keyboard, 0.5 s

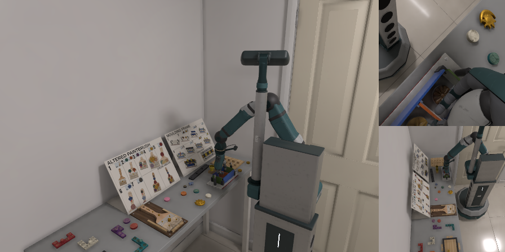R 187 803 1436, 34 80 49, -53 60 -60, 4, tips 15 33 124, 16 60 125, 6 44 75. Base. Camera 870, -1 33 94, 100 3 0

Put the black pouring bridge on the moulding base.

> a1 r20 w4 i1 e3 j1 z24 thumb 0 -17 0 index -1 16 0
